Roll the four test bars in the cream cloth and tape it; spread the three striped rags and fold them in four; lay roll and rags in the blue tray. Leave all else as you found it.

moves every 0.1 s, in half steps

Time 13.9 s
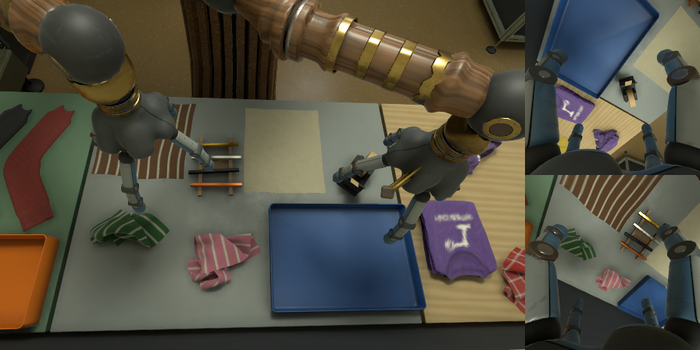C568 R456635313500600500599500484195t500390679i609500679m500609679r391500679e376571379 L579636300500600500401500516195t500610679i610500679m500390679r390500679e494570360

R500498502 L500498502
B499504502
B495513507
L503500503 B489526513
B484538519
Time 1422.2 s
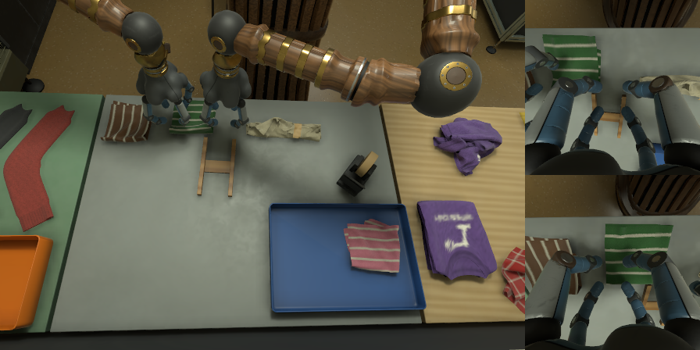C568 R445687375501600499571498429058t500461679i539500679m500539679r461500679e360575418 L485679369492600499568506573058t500539679i539500679m500461679r461500678e588595333

R482498492499498497500 L480524518500498500500
R488502493500498496500 L482526516500498500500
R491506496500496494500 L485528515500498500500
R493508497500496494500 L485528515
R491508496500496496500 L486528514500498500500
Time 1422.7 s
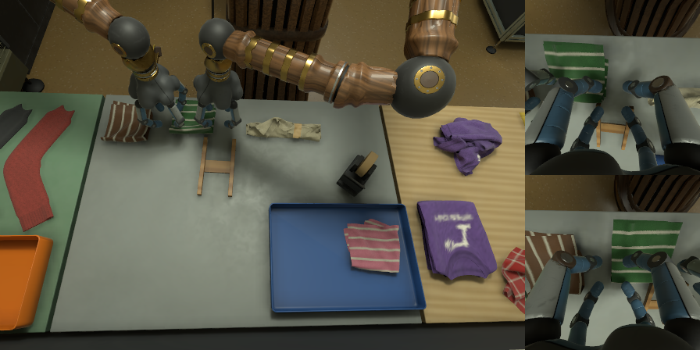C568 R442689373506600499573495432058t500461679i539500679m500539679r461500679e359571421 L480686373493600500567505574058t500539679i539500679m500461679r461500678e581599335

R494508498500496496500 L488526512
R498508499 L492520510498500499500
R498506499501498498500 L497514507
L498506504
hold
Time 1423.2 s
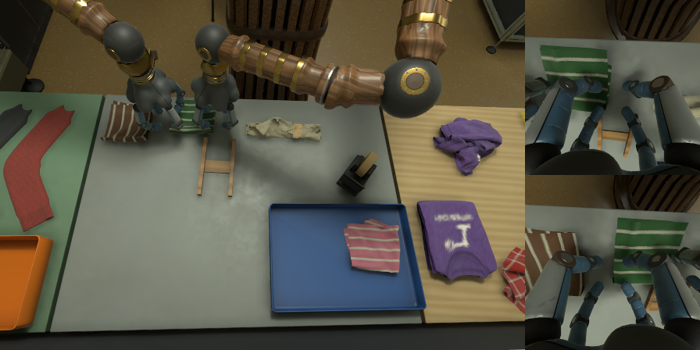C568 R441691372508600500574494433058t500461679i539500679m500539679r461500679e358570421 L478691375493600499567505574058t500539679i539500679m500461679r461500678e578603337

R503498503
hold
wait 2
R502504501 L502504501501500498500
R502508501501500503500 L503508499
R502512501500500504500 L501510498502500496500
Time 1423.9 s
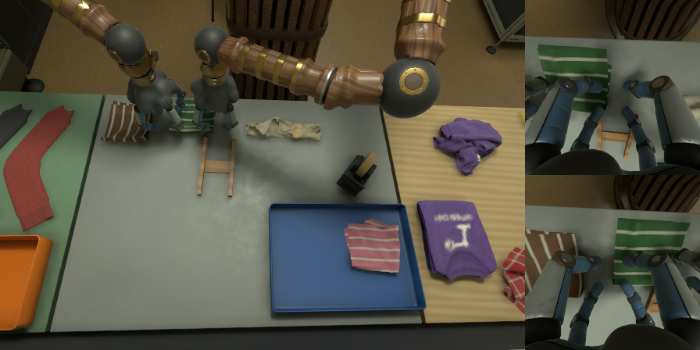C568 R441692372507600500574495433058t500461679i539500679m500539679r461500679e359571420 L478692374494600500567504574058t500539679i539500679m500461679r461500678e578603338

R502512501500502506500 L502512496500500494500e483494499
R500512500500502506500 L501512498
R500510500500502504500 L501508498500502496500
R502508501501500503500 L502508501
R502506501501500503500 L502506501
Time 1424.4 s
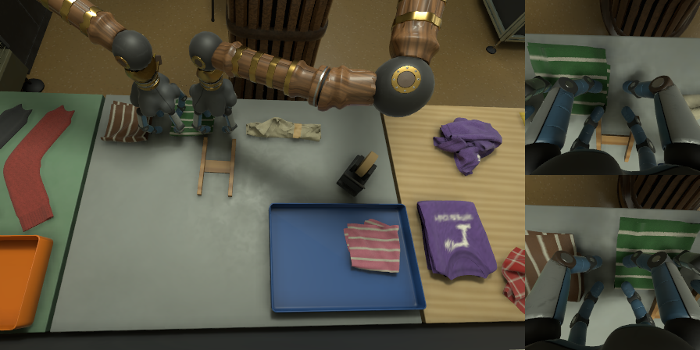C568 R440695372503600501574498432058t500461679i539500679m500539679r461500679e360575418 L478695374499600500568501574058t500539679i539500679m500461679r461500678e574603338

R502506501 L503506503
R504504502 L501504503500500500500
R503504503 L501504503
R501504503499500502500 L501504503
hold
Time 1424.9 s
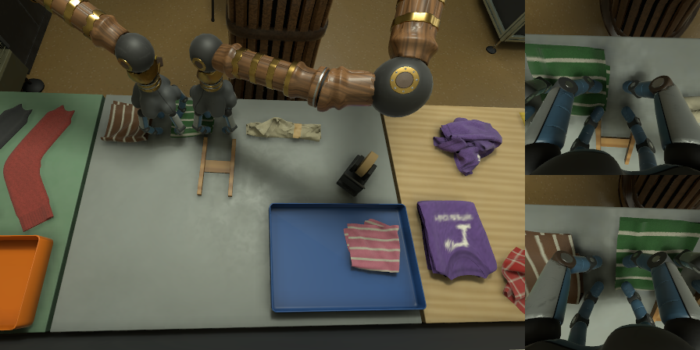C568 R440697372502600501574499432058t500461679i539500679m500539678r461500679e360576417 L478696374499600500568501574058t500539679i539500679m500461679r461500678e574603338

L502502501501500498500
R501502503
hold
Rm500500501
L504502502
Rt500503500i498500500m500498500r503500500 Lt500497500i497500500m500502501r502500501
Rt500505500i495500500m500495500r505500500 Lt500495500i495500500m500504501r504500501
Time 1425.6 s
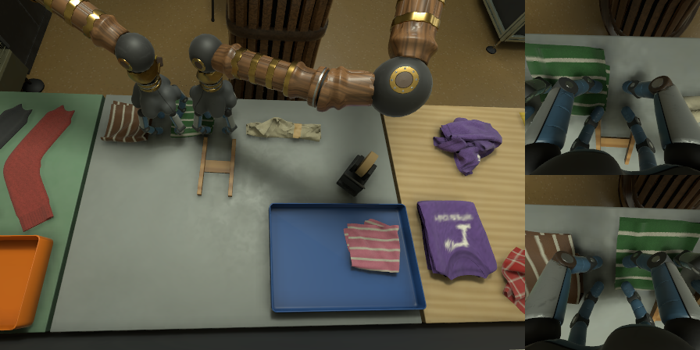C568 R440697372502600501574499432056t500463679i538500679m500538679r462500679e360576417 L478696373499600500568501574055t500537679i537500679m500462679r462500679e574603338

Rt500505500 Lt500495500i494500500m500504500r505500500
R501502503t500505500i496500500m500495500r505500500 Lt500495500i494500500m500505500r506500500
Rt500505500i495500500m500495500r505500500 L503504503t500495500i494500500m500505500r506500500
Rt500505500m499495500r505500500 Lt500495500i494500500m499505500r506500500
Rt500505500i495500500m499495500r505500500 Lt500495500i493501499m499500500r506500499
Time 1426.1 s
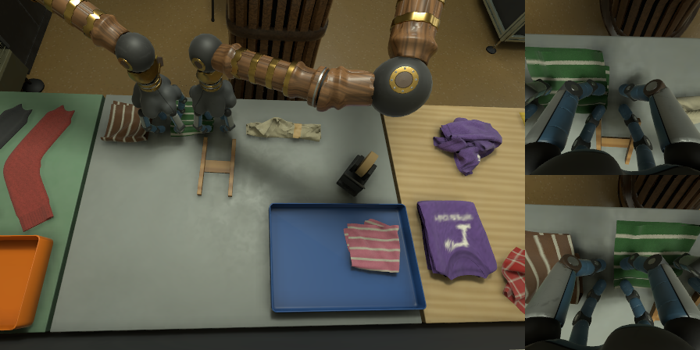C568 R441696372503600501574498432044t500470679i533500679m501534679r469500679e360576417 L478696374499600500568501574043t500530679i531499680m501467679r469500679e574603338

Rt500505500i495500500m499494500r505500500 Lt500495500i493501499r506500500
Rt500505500i494500500m499499500r505500500 Lt500495500i493501499r505500500
Rt500505500i494500500r505500500 Lt500495500i494500500r505500500
Rt500505500i494500500m499500499r505500500 Lt500495500i495500500r506500500
Rt500505500i494500500r506500500 Lt500495500i494500500r506500500
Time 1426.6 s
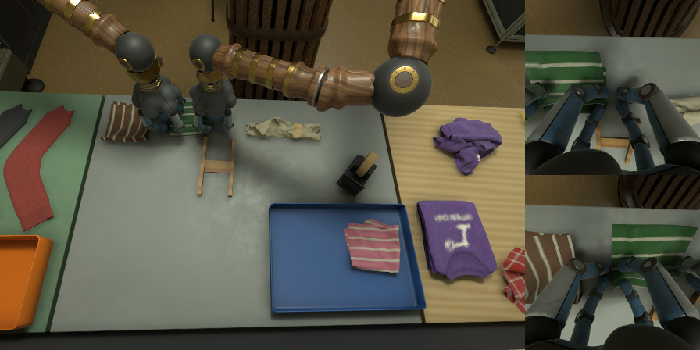C568 R441696372503600501574498432034t500479679i525500679m501533679r477500679e360576417 L478696374499600500568501573035t500521679i521500679m501466678r478500679e574604338

R499504502t500505500i494500500r506500500 Lt500495500i494500500r506500500
Rt500505500i494500500r506500500 Lt500495500i494500499r506500499
Rt500505500i494500500m499500500r506500500 Lt500495500i493500499r506500499
Rt500505500i494500500r506500500 Lt500495500i494500500r506500500
Rt500506500i494500500r506500499 Lt500495500i495500500r505500500
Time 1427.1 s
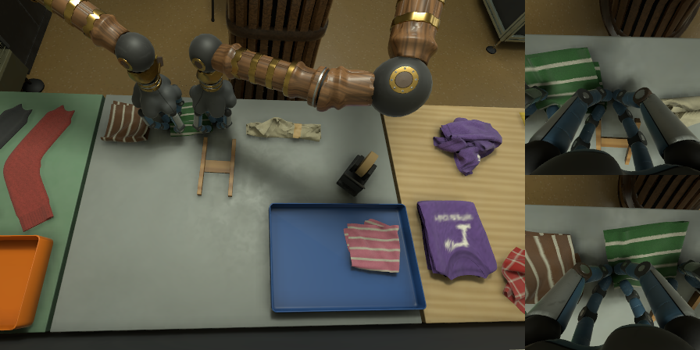C568 R441696372503600501574498432027t500487679i517500679m501533679r485500680e360576417 L478696374499600500568501573028t500513679i513500680m501466678r487500679e574603338

Rt500506500i494500500r507500499 Lt500495500i494500500r505500500
Rt500506499i494500499r506500499 Lt500494499i493500499r506500499
Rt500507499i499499499r506499499 Lt500493499i492501501r507500500
Rt500507500r508499501 Lt500493499i491501500r508501501
Rt500508500r509498500 Lt500491499i491502498r510501499
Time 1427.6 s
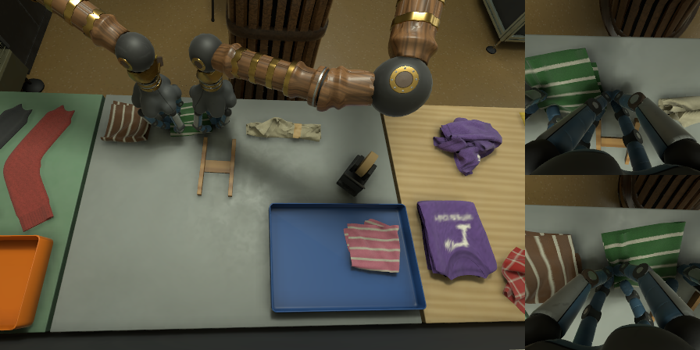C568 R441696372502600501574499432022t500492682i515501679m501534679r490502683e360576417 L478696374499600500568501573026t500511682i509498683m501466679r491499683e574603338

Ri498499499m499499500r510498498 Lt500490496i490502495m499505498r511501495
Rt500514491i484499492m499485494r520497488 Lt500483490i476502488m499517494r523502488
Rt500524485i472499483m500472487r534497478 Lt500475483i464503478m499528487r536502478
Rt500530479i465499474m500467480r543496468 Lt500470479i457504470m499530483r544503470
Ri468498477m500475485r542495470 Li456505469m500520488r543504469
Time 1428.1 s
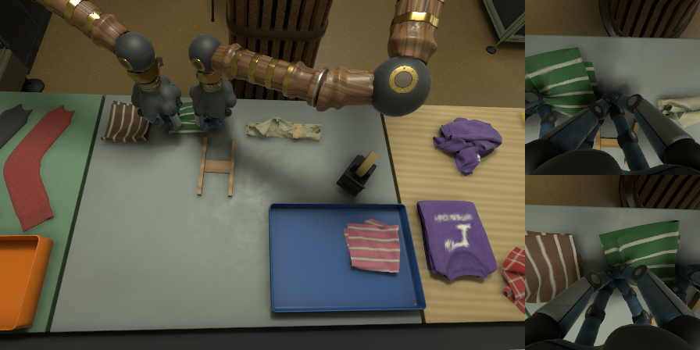C568 R440696372502600501574499432007t500495681i510502677m501522674r492505682e360576417 L478696374500600500568500574004t500507680i507495682m500483672r493495682e574603338

R506506502501500498500t500528481 L500502500499500502500
R506506502500500496500 L498502499500500504500
R507506503500500494500m499478487 L497504501500500506500
L496504500
R507506503500500496500 L495504502500500504500
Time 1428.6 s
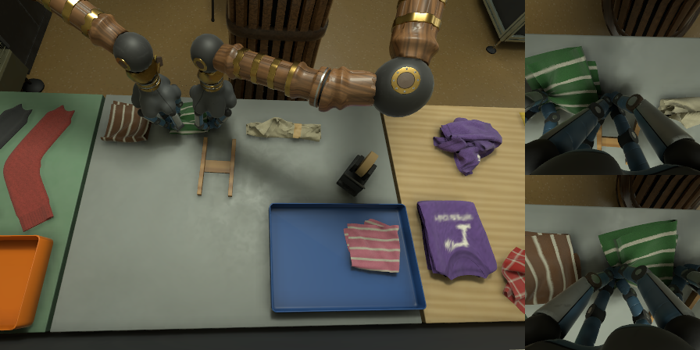C568 R441696372505600501573497432007t500495681i510503677m501521674r493505682e360576418 L477696373497600500568502574004t500507680i506495682m500483672r493495682e575604338

R507506503500500494500 L495504502500500506500
R509506504 L497504503500500506500
R510506502502500494500 L497504501500500506500
R510506502500500494500 L497504501
R507506503500500494500 L497504501500500504500
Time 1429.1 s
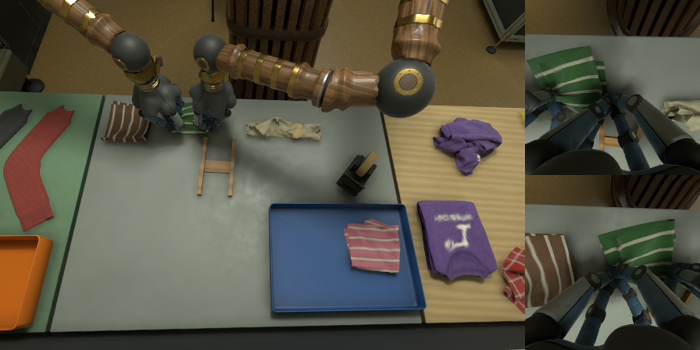C568 R443696372509600501573494432007t500495681i510503677m501521674r493505682e360575419 L476696373493600499568505573004t500507680i506495682m500483672r493495682e576605339

R507506503 L495504502501500507500
R507506503500500496500
R507506503500500494500 L497506501500500504500
R507506503500500494500 L496506500500500506500
R507506503500500494500 L495506502500500506500
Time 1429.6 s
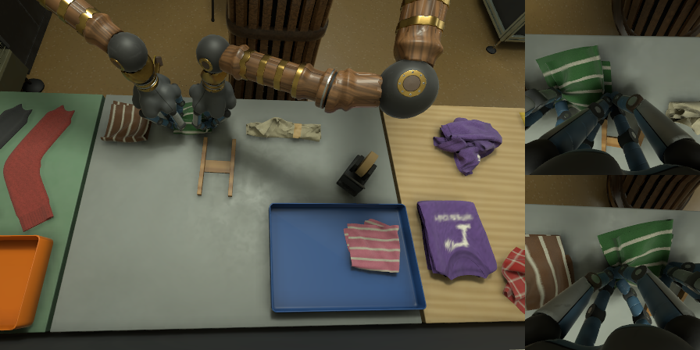C568 R444696372513599501573491432007t500495681i510503677m501521674r493505682e359575421 L474696373488599500567508574004t500507680i506495682m500483672r493495682e579606339

R508506501 L497506503500500506500
R508508501502500494500 L497506501e504500500
R508508501500500494500 L497506501500500504500e503500499
hold
L499506502
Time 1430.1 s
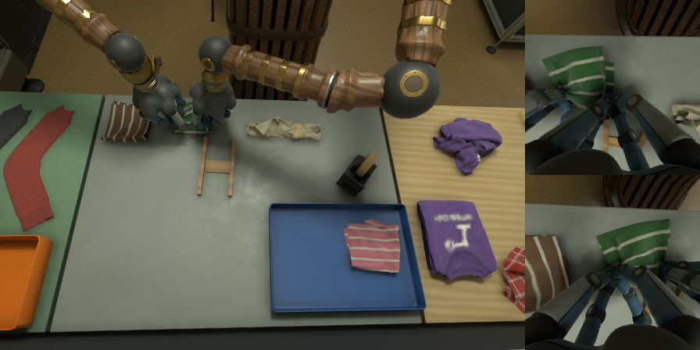C568 R445696372516599501573489432007t500495681i510503677m501521674r493505682e359575422 L474696373485599499567511574004t500507680i506495682m500483672r493495682e580606339

R506508502
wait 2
R506498502 L501496503
R506490502 L501488503501500503500
R504482502501500498500 L502480501
R501476503 L502478501499500502500
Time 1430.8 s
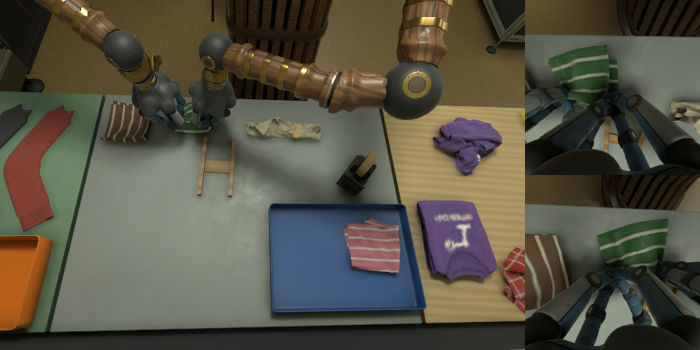C568 R445694372517599501572488432006t500495681i510503677m501521674r493506682e359573422 L473694373484599500567511574004t500507680i506495682m500483672r493495682e581605338

R501476503501500498500 L503478503499500502500
R503478503 L503478503
R501478503 L501478503
R501480503501500498500 L499480502499500502500e499488493
R502488501 L501488503
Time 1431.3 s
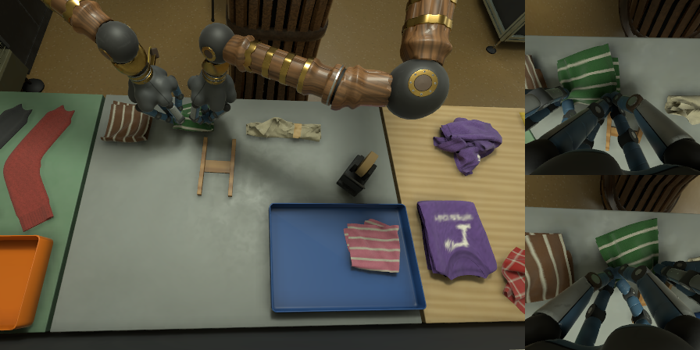C568 R445688372518598502572488432006t500495681i510503677m501521674r493506682e358568423 L473688373483598499567512574004t500507680i506495682m500483672r493495682e581603337

hold
R501498503
Lt500477483i466505471m500515491r535505471
Lt500484488i476505479m500507496r525505479
L502498501t500490493i485505487m500499501r515505487
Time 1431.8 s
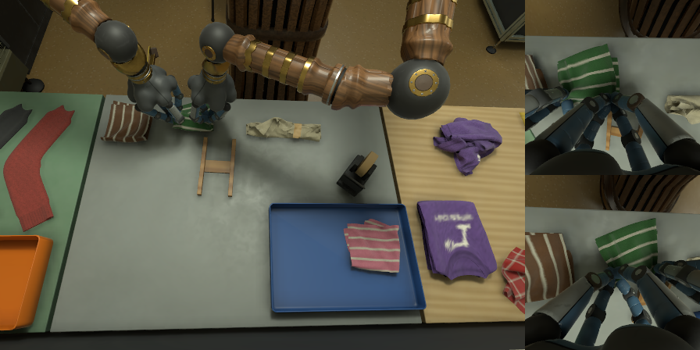C568 R445688372519598502572488432006t500495681i510503677m501521674r493506682e358568423 L473688373483599499567512574004t500506679i507494680m499483672r493495680e581603337

Lt500497497i495505494m500490504r505505494
R502500501498500499500 L502500501501500498500t500501499i498503497m500489505r502503497
R502502501500500496500 L504502502t500513501i511503500m500488504r489503500
R501504503500502494500 L504504502500498496500t500526501i520503499m500488503r477503501
R499504502499502493500 L504506502500498494500t500530500i527503502m500489502r470503501
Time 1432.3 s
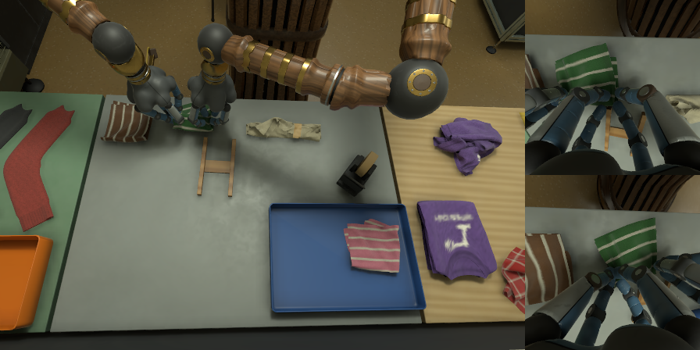C568 R445688372521598502572486432006t500495681i510503677m501521674r493506682e358568424 L474688373485599500566511574032t500520680i516497678m499469678r483497679e580603337

R501504503499502493500 L502506501500500494500t500520499i525502501r476502500
R499504502500502494500 L504504502500500496500t500509499
R502504501500502494500 L504504502500498496500i507501500r495501500
R501504503500502494500 L504506500500498496500i502501500
R501504503499502493500 L504504500500500494500
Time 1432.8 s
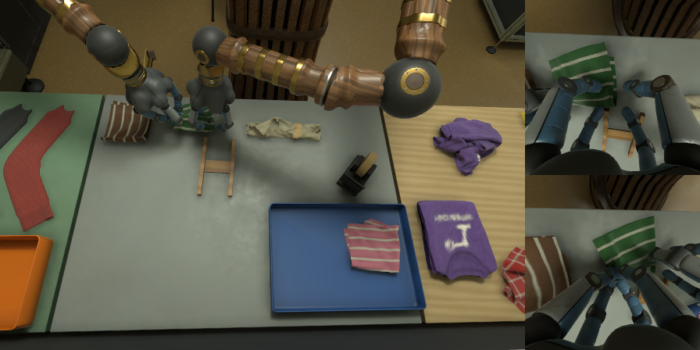C568 R445690372528596501569480430007t500495681i510503677m501522674r493506682e357568428 L474690373490600500566506575059t500540679i540499679m499461679r460500679e578603337

R499504502499502493500 L504504502500500494500t500499500r501500500
R501502503500502494500 L502504501500500496500
R501504503500502494500 L502506501500498496500i499501500r502500500
R502504501500502496500 L504504502500498494500
L504504502500500494500
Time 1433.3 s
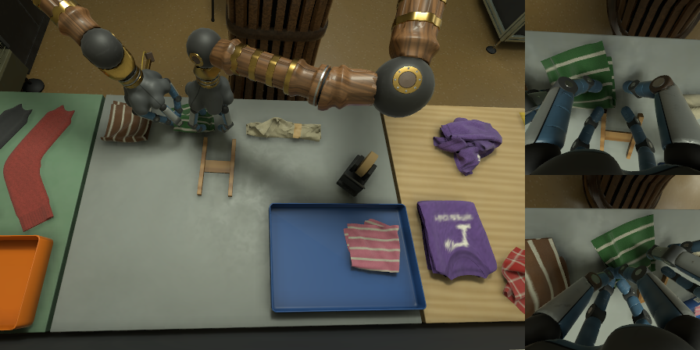C568 R445691372533594500567477429006t500495681i510503677m501521674r493506682e357568430 L475692373496600500566502575058t500539678i539500679m499461679r461500679e574603338

R501498503 L504504500500500496500
L504506502500498496500
L504506502500498496500
L502506501
L502506501
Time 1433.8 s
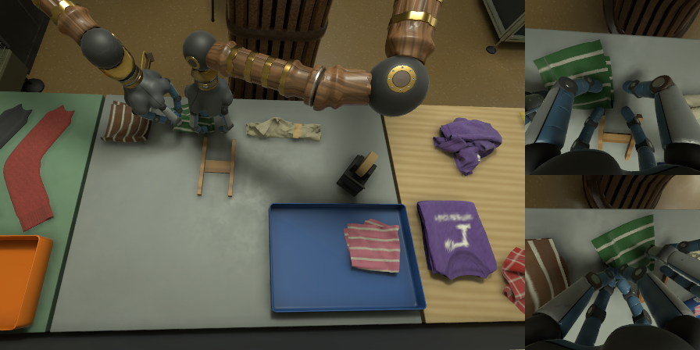C568 R445691372533594500566477429006t500495681i510503677m501521674r493506682e357568431 L475694373499600500565500576058t500539678i539500679m499461679r462500679e572603338

L502508501
L502508501
L501508503
L501506503e494496500
L501506503m501500500
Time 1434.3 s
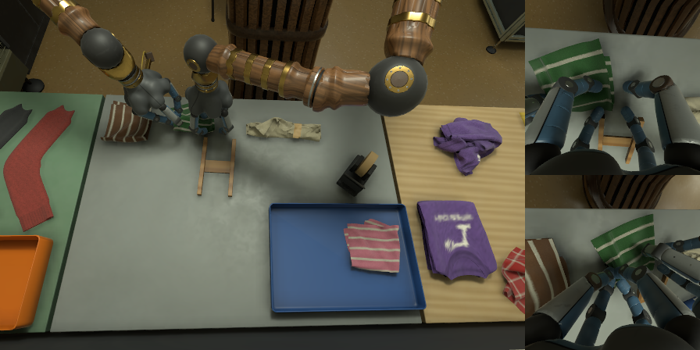C568 R445691372533594500567477429006t500495681i510503677m501521674r493506682e357568431 L475696373499600500565500576058t500539678i539500679m499461679r462500679e572603338

L502506501
hold
L504500502
hold
hold
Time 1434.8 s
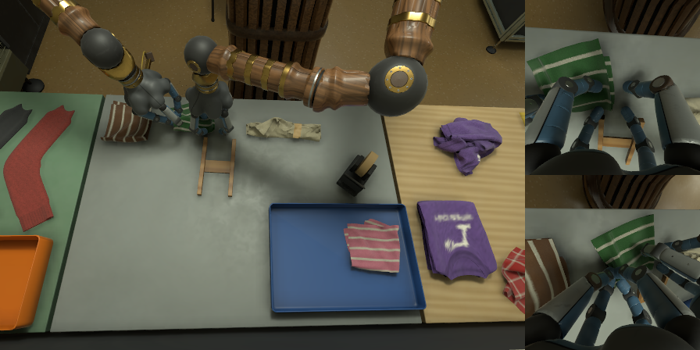C568 R445691372533594500567477429006t500495681i510503677m501521674r493506682e357568431 L475697372499600500565500576058t500539679i539500679m500461679r462500679e572604339

L502494505i500499500m499500500
L502490510
L501494513
L500500515
L502506512i500501500
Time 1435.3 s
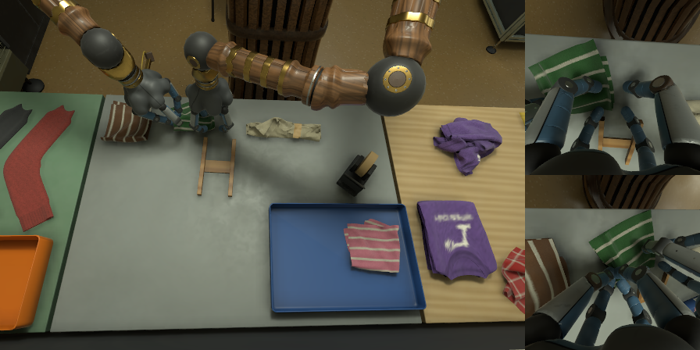C568 R445691372533594500567477429006t500495681i510503677m501521674r493506682e357568431 L475696375499600500565500576058t500539679i539499679m499461679r462500679e571604339

L502508505
hold
Lm501500500
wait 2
L502502501t500496500i495500500m500505500r506500499
hold
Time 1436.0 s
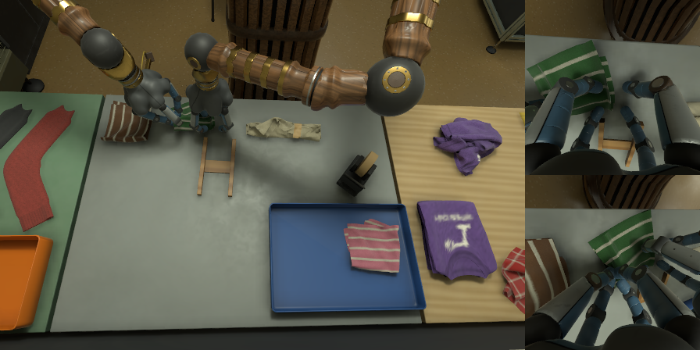C568 R445691372533594500567477429006t500495681i510503677m501521674r493506682e357568430 L475697375499600500565500576054t500537679i536500679m500463679r464500679e571604339

L500502500499500502500t500496500i495500500m500505500r506500500
L500502500t500496500i495500500m500505500r504500500
L500502500498500504500t500496500i496500500m500505500r504500500
L498502499t500496500i496500500m500505500r505500500
L498502499500500504500t500496500i496500500m500505500r505500500
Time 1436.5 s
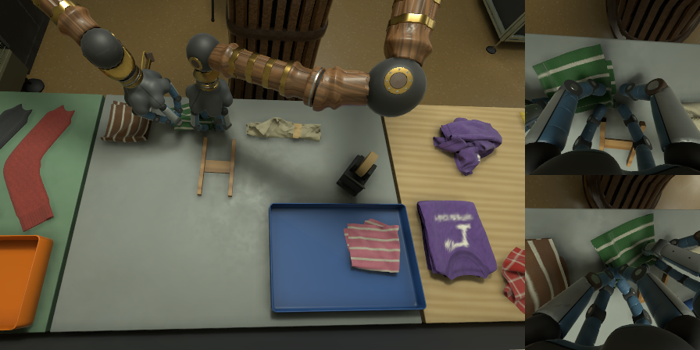C568 R445691372533594500567477429006t500495681i510503677m501521674r493506682e357568430 L474697374496600500565502576042t500531679i530501678m500470679r471500679e572605339

L497502501500500504500t500496500i496499500m500505500r505500500
L497502501500500504500t500496501i496499501m500505500r505500500
L498502499498500504500t500496500i496499501m500506500r505500500
L496502498498500504500t500495500i496499500m500506499r505500500
L496502498500500506500t500495500i495499500m501506500r505500500
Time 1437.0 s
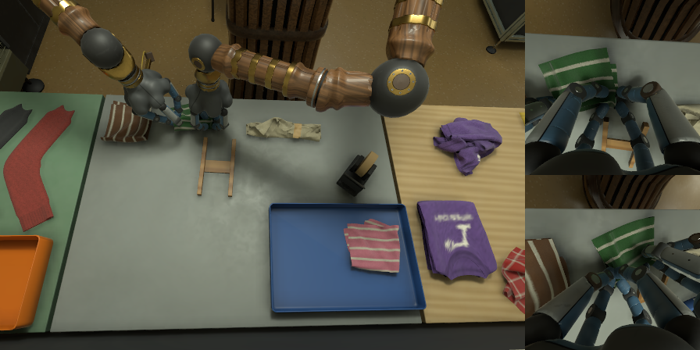C568 R445691372533594500567477429006t500495681i510503677m501521674r493506682e357568431 L473697374493600500565505576028t500525679i524501679m499477679r478500679e574606339

L498502499t500496500i495499500m501506499r505500500
L498502499498500504500t500496500m501506500r505500500
L496502500498500506500t500495500i495499500m500507499r505500500
Lt500495500i495499500m500507499r506500500
L497504501500500504500t500495500i495499500m500508499r506499500
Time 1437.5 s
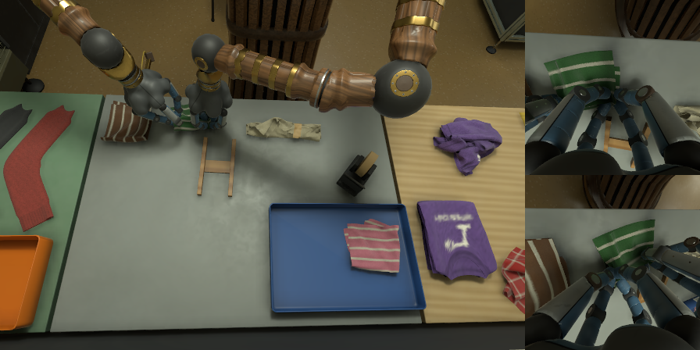C568 R445691372533594500567477429006t500495681i510503677m501521674r493506682e357568430 L472697374488599499565508575015t500517679i518501680m500482681r484501680e576606340

L496504498500500504500t500495500i494499499m500508498r507499499
L496504498500500506500t500495500i498499499m500503498r502498499e504500500
L496506500t500494500
Lt500495497i492499496m500511495r508498496
L500506500499500502500t500488492i478500488m500525487r522499488
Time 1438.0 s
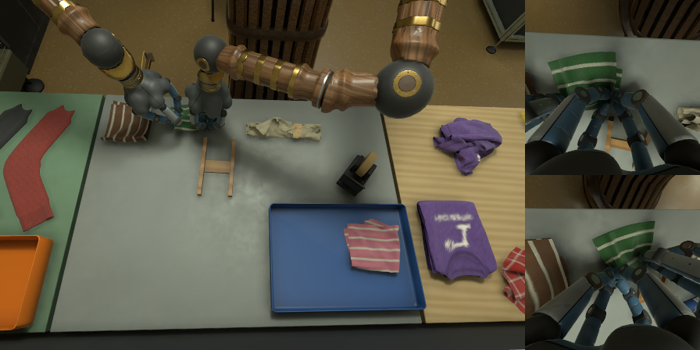C568 R445691372533594500566477429006t500495681i510503677m501521674r493506682e357568430 L471697374485599499565510575009t500511679i517500680m500483681r486500680e577606339

Lt500480485i467500478m500537476r534500477
Lt500477484i464500475m500539472r536499474
hold
hold
L501498503
R503494503500498500500 L504490502501500503500
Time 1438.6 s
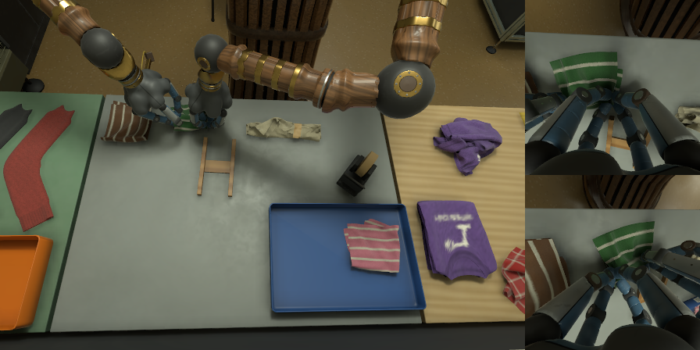C568 R445691372533594501567477429006t500495681i510503677m501521674r493506682e357568431 L471696374484599499565511575004t500510678i515501679m501487680r490501679e577606339

R503490503 L504482502500502504500
R504488502499498502500 L502476501500502506500
R504488502 L502470501500502506500t500483489i472499482m499530480r528499481
R504486502501498503500 L502466501t500489493i480499488m499522487r519499488
R503480503 L503464503500502504500t500491495i482499490m499519489r517498490e506482490
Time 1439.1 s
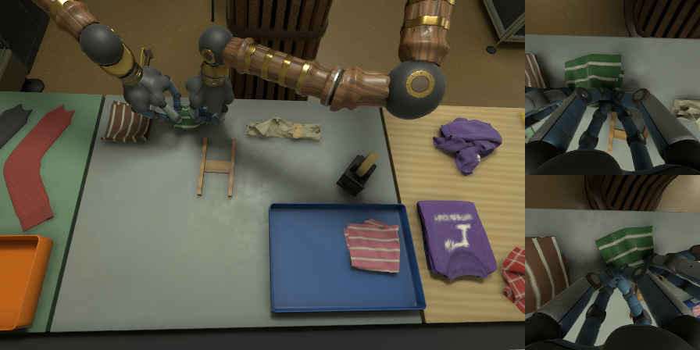C568 R445688372532595502568478430006t500495681i510503677m501521674r493506682e357566429 L471688373480598499566514574005t500511678i515501679m501486680r489502679e581605338

R503472503499500502500 L503462503500504506500e511480489
R500464504498502504500 L503458503500504506500e513482490
R501458507498502504500 L503454503500504506500e510482491
R503456508 L505454504498504506500e510482491
R504458506499500502500 L505456504498504504500e506482492
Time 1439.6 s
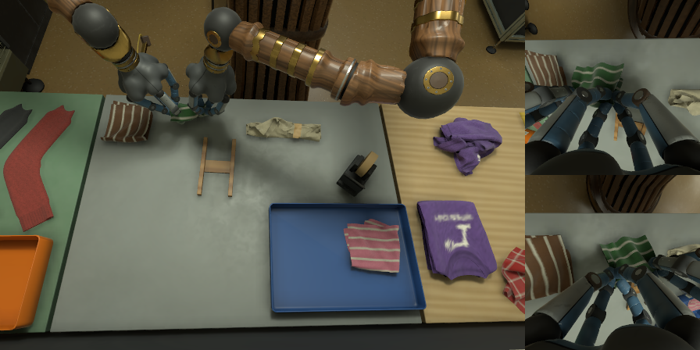C568 R445678373530596500568479430006t500495681i510503677m501521674r493506682e356558431 L471677374474597499567519572005t500511678i516501679m500486680r489501679e585600335

R502464505 L503466503500502504500e505486493
R500472504499502502500 L503474503501502503500
R501484503
R503494503500500500500 L501494503
hold
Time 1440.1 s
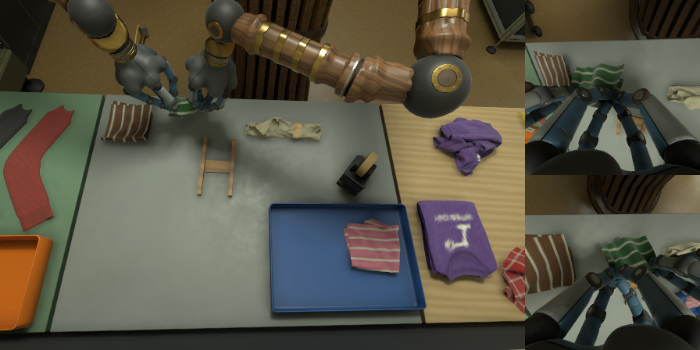C568 R445673374529596500568479429006t500495681i510503677m501521674r493506682e356554432 L471672374473596500568519571005t500511678i516501679m500486680r489501679e586597334

hold
hold
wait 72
R503482493500504500500 L505482489500504500500
R504462484499508502500 L507462477498508499500
R508450475499512502500 L510450465498512499500t500489493i480499488m500521487r519499488
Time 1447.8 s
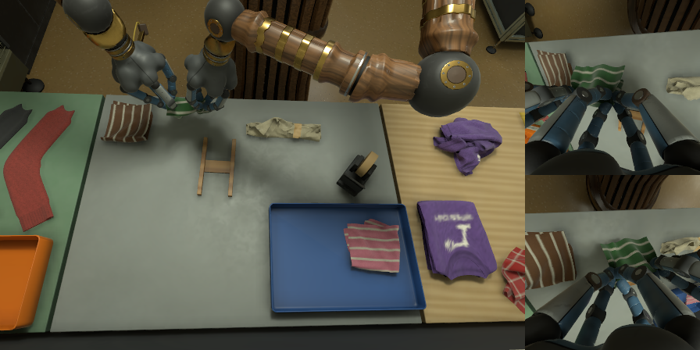C568 R445669372528596499566480427006t500495681i510503677m501521674r493506682e356552432 L472669371473596500570519569005t500511678i516501679m500486680r489501679e587594333

R512446470499514502500 L512448460501514498500t500490495i482499490m500520489r518499490
R513452469501514503500e503474473 L513452453501514498500t500489493i480499488m500521487r519498488e520450482
R514464467502514501500e503484467 L515462452501514498500t500487492i477499486m500525485r523498486
R518476466500520500500e502506475 L517476449501520498500t500488493i478499487m500523486r521498487
R523486466500528500500e501524477 L520486446500528500500t500489493i480499488m500521487r519498488
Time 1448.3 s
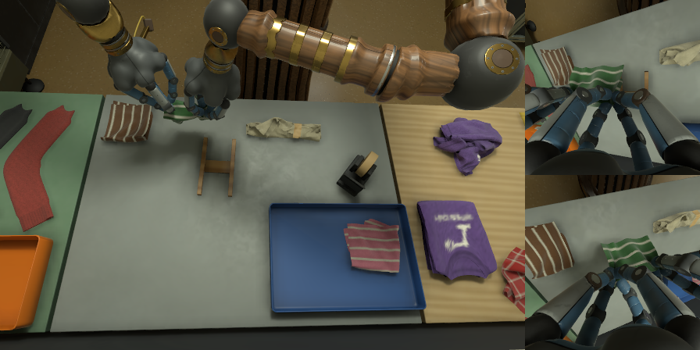C568 R448658363526596495554481418006t500495681i510503677m502521674r493506682e356548426 L475658359475597504580518557005t500511678i515501679m500487680r489502679e593583329

R529490462500532500500e501532466 L524490443500532500500t500487492i477499486m500525485r523498486
R534492460499532502500 L528490438498532499500t500484490i473499483m500528482r526498483
R539492458499530502500 L529492434498530499500t500482489i470499481m500531479r529498480
R544492456499528502500 L532492433500528500500t500480487i467499478m500534476r532498477
R546492456500528500500 L535494432501526498500t500478485i465499475m500537473r535498474
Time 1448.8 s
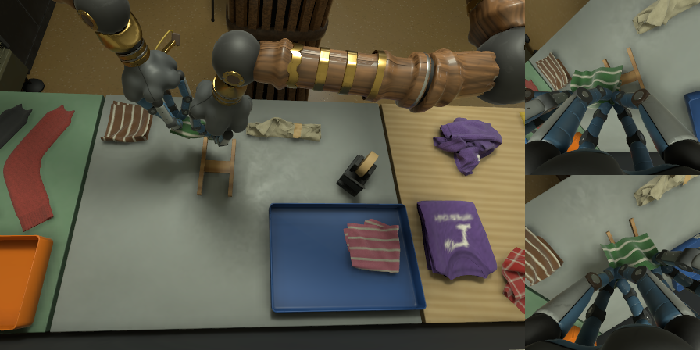C568 R459656349523597488526482405006t500495681i509503677m502521674r493506682e358557413 L483656339478597512594518530003t500510678i515501679m500487680r489502679e602577328

R548494457500526500500 L534494434499526497500e516484498
R547494461499522502500 L532494438498524499500m500536473e512484498
R544494462499520502500 L531494441498520499500e515488500
R542496466498516499500 L529496447498516499500e511492500
R538496470498514499500 L526496452498512499500e504496500
